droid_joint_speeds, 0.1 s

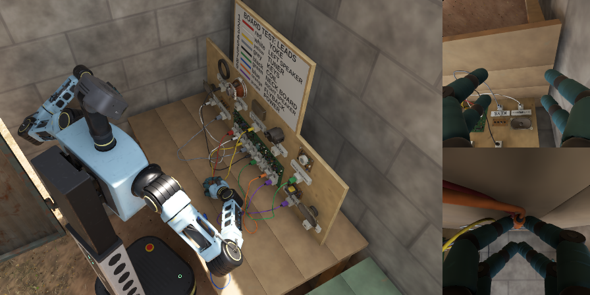R joints -1 61 -36 113 104 -32 -160, 387 -127 28, 28 80 -53, -94 33 0, 9, tips 18 -10 131, 19 16 131, -19 8 131, -19 -4 131. L joints -41 49 60 131 84 -90 -113, 343 413 199, 41 -23 -88, 50 87 0, 65, tips 18 41 131, 19 -41 131, -19 -41 131, -19 41 131. Torso joints 710. Base. Camera -275 -786 1318, 49 44 -75, 67 -74 0

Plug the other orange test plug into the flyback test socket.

[0.00, 0.05, 0.02, 0.07, -0.02, 0.01, 0.07, 1.00, 0.000, 0.000, 0.000, 0.000, 0.000, 0.000, 0.000, 0.000, 0.000, 0.000, 0.000, 0.000, 0.00, -0.01, 0.01, 0.00, 0.00, 0.00, -0.01, 0.41, 0.000, 0.000, 0.000, 0.000, 0.000, 0.000, 0.000, 0.000, 0.000, 0.000, 0.000, 0.000, 0.001, 0.000, 0.000, 0.00]
